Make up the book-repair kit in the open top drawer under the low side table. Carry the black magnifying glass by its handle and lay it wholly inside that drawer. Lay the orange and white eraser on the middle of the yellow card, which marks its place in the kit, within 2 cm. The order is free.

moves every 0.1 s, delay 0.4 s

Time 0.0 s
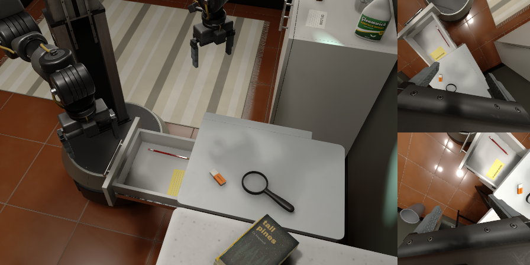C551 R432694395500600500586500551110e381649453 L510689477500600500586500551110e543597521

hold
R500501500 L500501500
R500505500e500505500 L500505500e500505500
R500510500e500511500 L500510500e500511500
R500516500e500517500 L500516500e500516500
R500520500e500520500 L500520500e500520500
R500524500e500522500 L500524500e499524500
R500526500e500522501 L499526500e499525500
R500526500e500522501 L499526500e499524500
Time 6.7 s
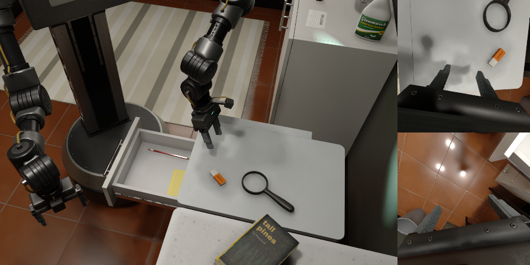C551 R400751377500600500586500551110e372706447 L514746436529592474451491413060e524645491

L501507469495516490500e489511494
L501510476496514491500e493516499
L500510483497511493500e496517502
L500508490498507496500e499514504
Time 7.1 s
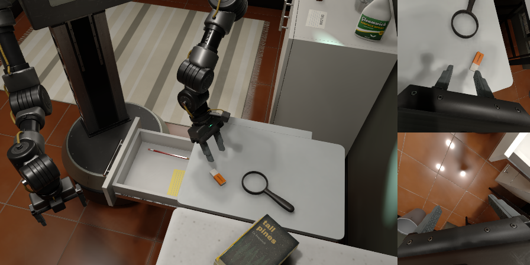C551 R400751377500600500586500551110e372706447 L514746423534586463434494425049e520645487

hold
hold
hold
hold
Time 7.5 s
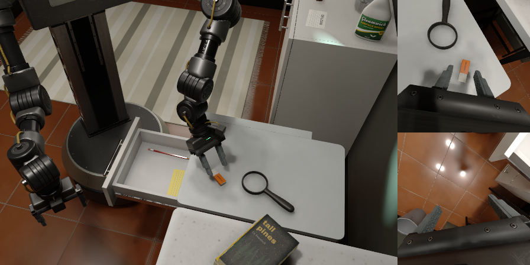C551 R400751377500600500586500551110e372707447 L515749412536580452420500440049e516651486

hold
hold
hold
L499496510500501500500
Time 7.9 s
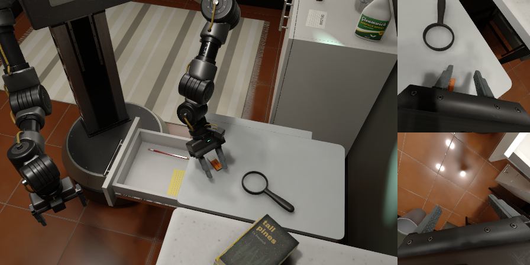C551 R400751377500600500586500551110e372706447 L514750411536579450418500443049e516653487

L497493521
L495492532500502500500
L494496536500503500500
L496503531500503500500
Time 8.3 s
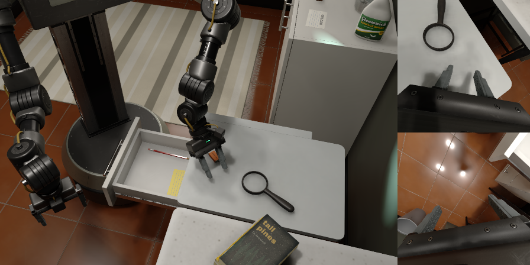C551 R400751377500600500586500551110e372706447 L514750411535579450418500443049e517652487

L497509522500503500500e514510518
L498508511
hold
hold
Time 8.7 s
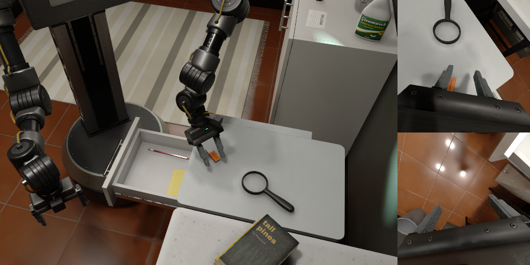C551 R400751377500600500586500551110e372706447 L513747424534579448416500445049e525649494

hold
L499506511500499500500
L498513521500498500500
L498515519
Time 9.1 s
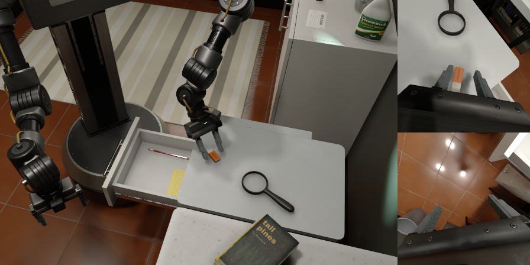C551 R400751377500600500586500551110e372706447 L512750428533579448415500447049e527652497

L500511507
L500506500
hold
hold
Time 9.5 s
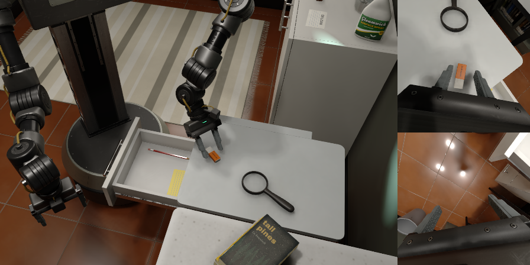C551 R400751377500600500586500551110e372706447 L511752432533579448416500446049e528654498

L500500501500500500460
L500500501500500500460
L500500500500500500460
L500500500500500500465
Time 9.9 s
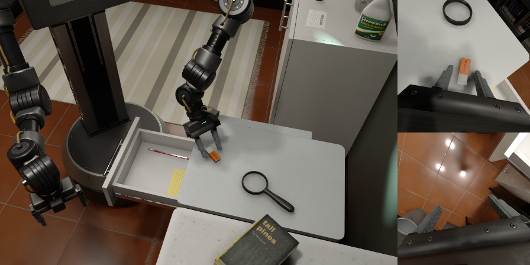C551 R400751377500600500586500551110e372706447 L511755434534579448416500446049e528656499

hold
hold
L500499500
L500494500
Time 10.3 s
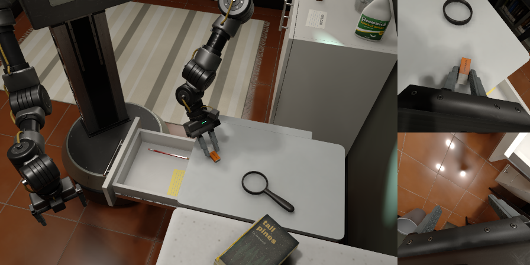C551 R400751377500600500586500551110e372706447 L511755434534579448416500446021e528656499

L500488500
L500480500
L500476500
L500482499
hold
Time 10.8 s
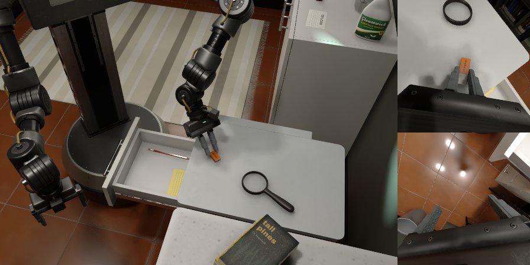C551 R400751377500600500586500551110e372706447 L511755434534579448416500446021e528656499

hold
hold
hold
L489498499
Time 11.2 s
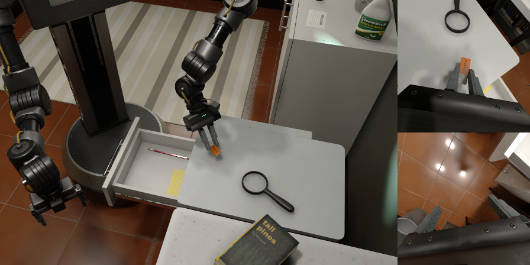C551 R400751377500600500586500551110e372706447 L511747434534579448416500446021e530651500

L476497498
L462495496e480507480
L454494494e472510475
L449495493e466513473
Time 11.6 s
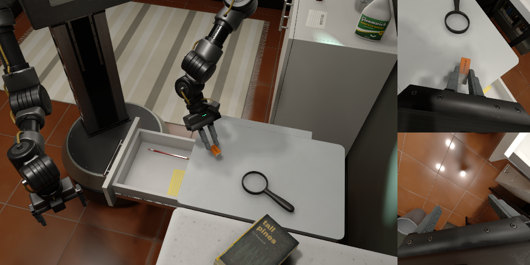C551 R400751377500600500586500551110e372706447 L511747434534579448416500446021e530651500

L449500493500499500500e462516474
L454511493
L461526493
L477539494
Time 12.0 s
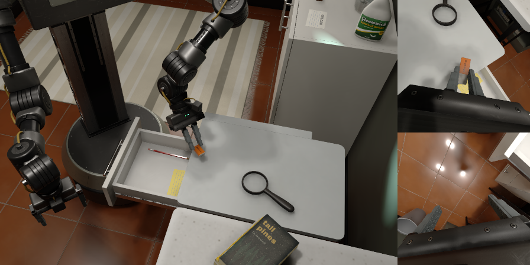C551 R400751377500600500586500551110e372707447 L495745432533579448416500446021e523654493

L491548496
L503550498
L508551498
L510549498
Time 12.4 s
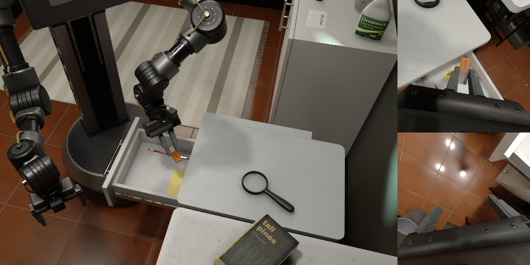C551 R400751377500600500586500551110e372706447 L478751429534579449417500445021e508662485

L510547498e487527510
L508537499e490527513
L506528500e493523513
L504514500e497512508
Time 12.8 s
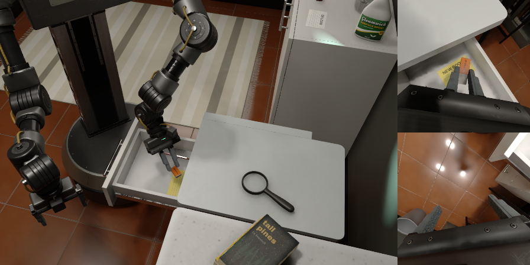C551 R400751377500600500586500551110e372706447 L479775428534579449417500445021e498674486

hold
hold
hold
hold
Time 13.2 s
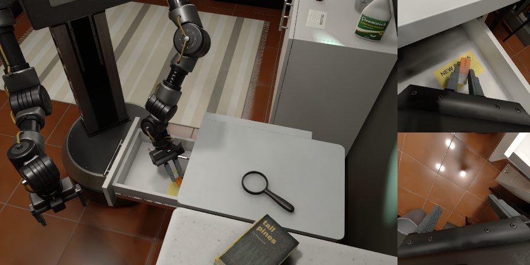C551 R400751377500600500586500551110e372707447 L481787428534579449416500445021e494683490

hold
L502506500
L504511499
L503513500
L501510500
Le498506505
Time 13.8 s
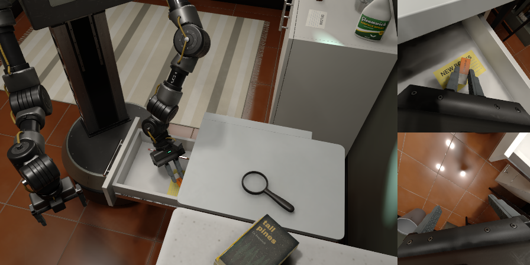C551 R400751377500600500586500551110e372707447 L481787428534579448416500445021e495683490

L500502500
hold
L500500500
hold
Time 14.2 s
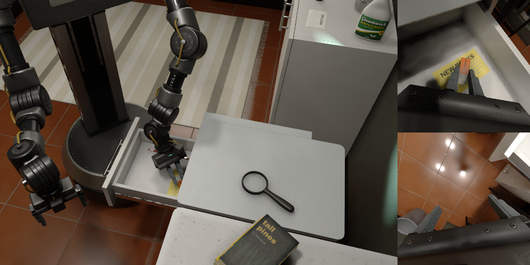C551 R400751377500600500586500551110e372707447 L483792427534579448416500445021e492686492

L500499500500500500519
hold
hold
hold
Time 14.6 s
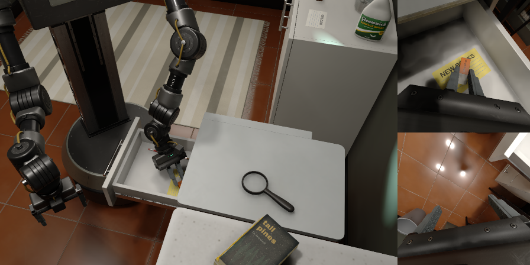C551 R400751377500600500586500551110e372706447 L483792428534579448416500445021e492687492

L500495500
L500485500
L498472501
L494462502
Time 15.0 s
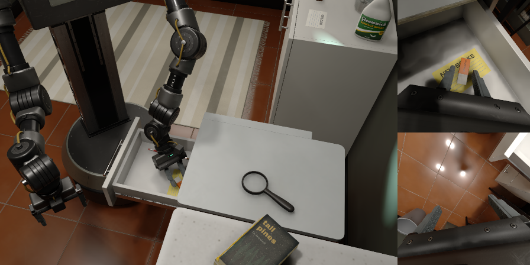C551 R400751377500600500586500551110e372706447 L483792428534579448416500445040e492687492

L491456502
L490453502
L490450502e517483498
L489451502
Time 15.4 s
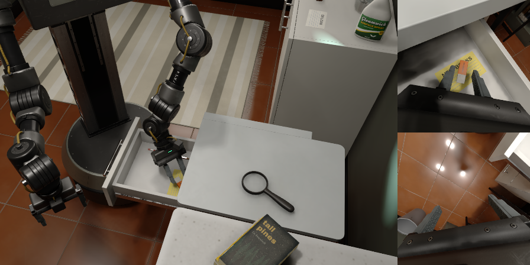C551 R400751377500600500586500551110e372706447 L481782428534579448416500445040e499681491

L490453502
L490455502
L492460501
L494470501
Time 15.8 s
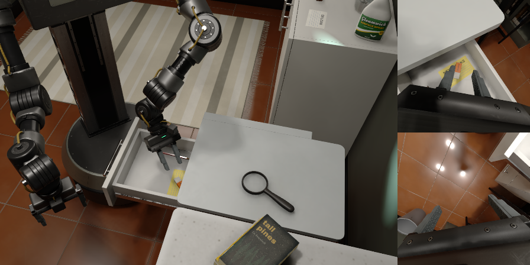C551 R400751377500600500586500551110e372707447 L478764429534579448416500445040e505675491

L496481501
hold
L500498500
hold
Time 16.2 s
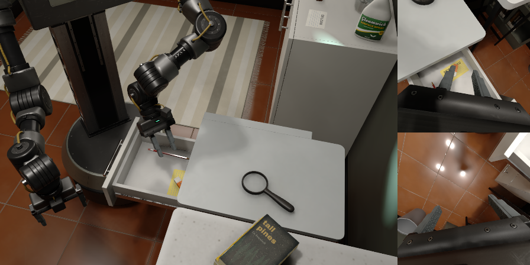C551 R400751377500600500586500551110e372707447 L474747430533579448416500445040e507674491

hold
hold
R500501500
R500502500
R500504500e500505500 Le500501497
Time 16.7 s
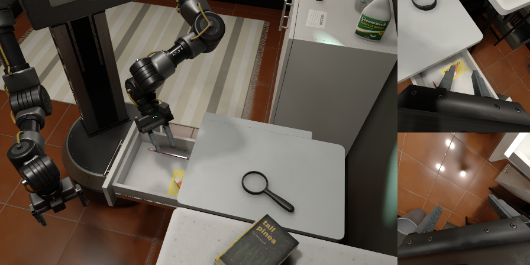C551 R400751377500600500586500551110e372707447 L473744430534579449416500445040e506674490

R500506500e500508500
R500508500e500510500 Le499503495
R500510500e500510500 L499499499e499497491
R500512501e500512500 Le499486484
R500513500e500514500 L500499500500500500500e498479480
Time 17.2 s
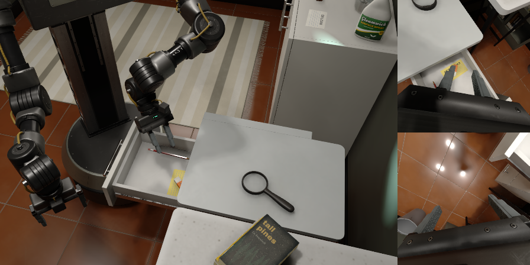C551 R400752377500600500586500551110e372707446 L473744430534579449416500445040e506674490

R500514500e500515500 Le498479481
R500516500e500517500 Le496482483
R500518500e501518500 Le496484485
R500520500e501520500 Le495486487
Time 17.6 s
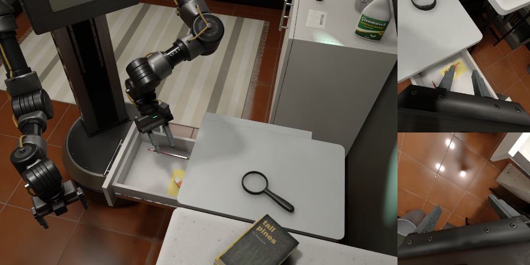C551 R400757377500600500586500551110e372713447 L473744430534579448416500445040e505671484

R500520500e500521500 Le496488489
R500520500e500521500 Le495489490
R500522500e500522500 Le495491492
R500523500e500523500 Le496492493
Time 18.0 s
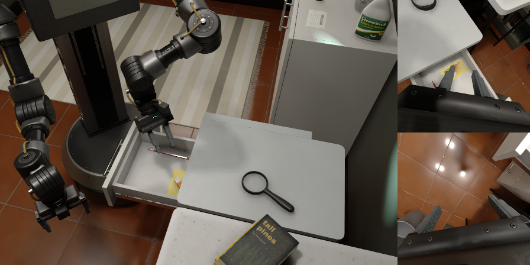C551 R400763377500600500586500551110e372718447 L473744430534579448416500445040e504665479

R500524500e500523500 Le496493495
R500523500e499523500 Le497494496
R500524500e499523500 Le497495497
R500524501e499523500 Le497496499
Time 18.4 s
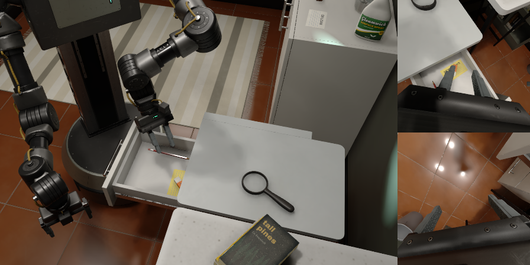C551 R400772377500600500586500551110e372727446 L473744430534579448416500445040e502661475

R500524501e499522500 Le498497500
R500524500e499522500 Le498498500
R499523500e499522500 Le499499501
R499522500e500522500 Le499500502
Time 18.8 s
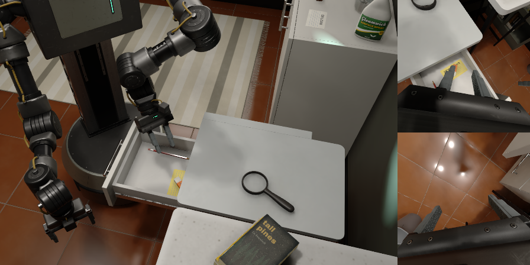C551 R400783377500600500586500551110e372739447 L473744430534579448416500445040e500658473

R500521500e500522500 Le499500503
R501521500e500522500 Le499501503
R500520500e500522500 Le500501504
R500520500e501522500 Le500502504
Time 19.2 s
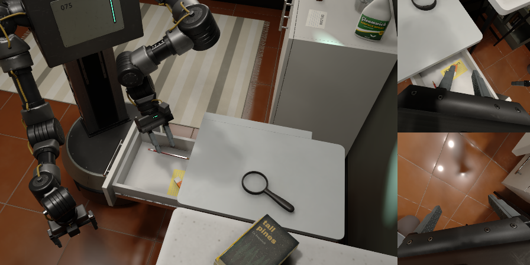C551 R400792377500600500586500551110e371746447 L473744430534579448416500445040e500658473

R500518500e502522500 Le500502505
R500517500e502521500 L500501500e500503505
R500516500e501519500 Le500503505
R500514500e500515500 Le500502504
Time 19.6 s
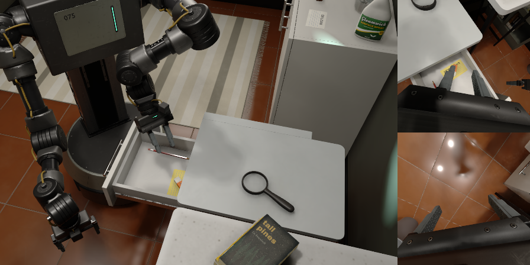C551 R400800377500600500586500551110e371755447 L473743430534579448416500445040e500658475

R500512500e500512500 Le500502503
R500511501e500510500 L500500500e500502503
R500509501e500509500 Le500502502
R500507500e500507500
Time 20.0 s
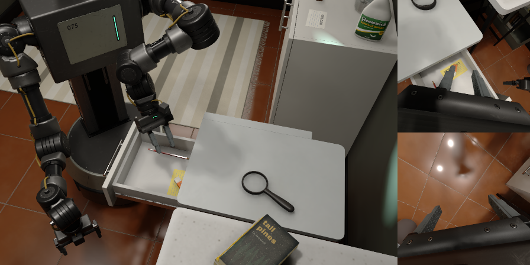C551 R400808377500600500586500551110e372763447 L473744430534579448416500445040e500659477

R500505500e500505500
R500503500e500503500
hold
hold
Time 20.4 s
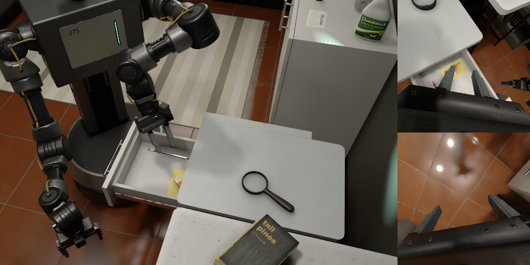C551 R400812377500600500586500551110e372768447 L473744430534579449416500445040e500660478

L512501495500499500500e503492505
L525501489499498499503e506484509
L538500483499497499500e510482513
L545500479498497499500e518491514
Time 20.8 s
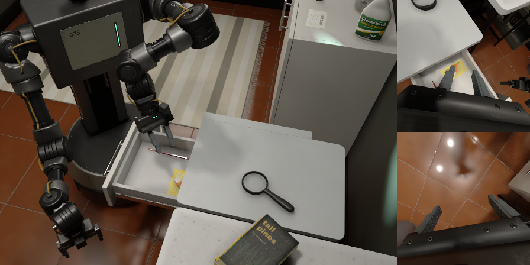C551 R400813377500600500586500551110e372769447 L473744430534579448416500445040e500660478

L550500476498497499500e525502514
L552500476498497499500
L553500476498496499500
L552500476498496498500
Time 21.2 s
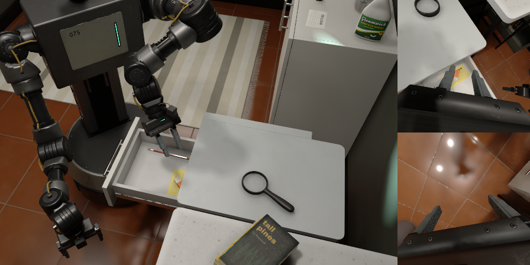C551 R400813377500600500586500551110e372769447 L482744426536578449418500443042e502655481

L552500476498497498500
L551501476498497499503
L553500476498496499500e509511503
L553501476498496498500
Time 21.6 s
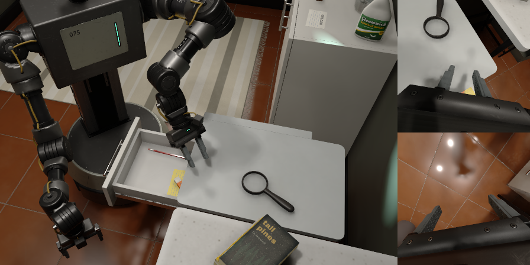C551 R400813377500600500586500551110e372769447 L503744416539576449421500439043e512658486

L551499475498497498500e505518498
L550500476498497498500e505523497
L551501476498497499500e501525493
L550502476498496499500
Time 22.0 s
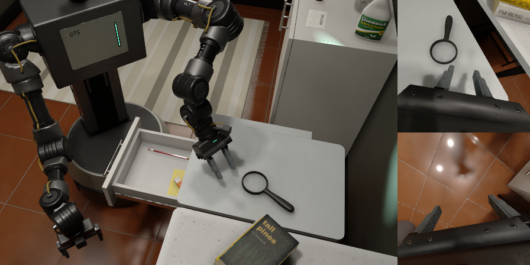C551 R400813377500600500586500551110e372769447 L527744404544574449425500434046e518664489

L548504476498496498503e488534484
L543509479498497498500e481537479
L535514485498497499500e476538478
L523514489
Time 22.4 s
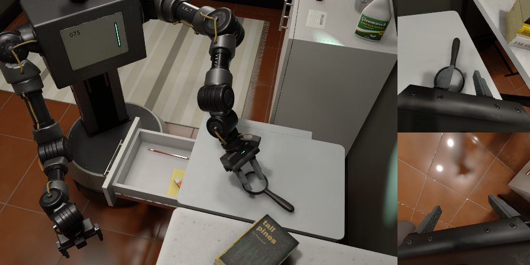C551 R400813377500600500586500551110e372769447 L545744395547572450427500432046e519671487

L510510494499499499500
hold
L500501499
L500501500
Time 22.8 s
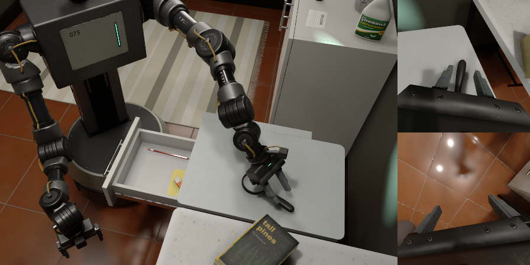C551 R400814377500600500586500551110e372769447 L565748386551570451431500428049e509688478

hold
L500504499
L501511499
L501516498
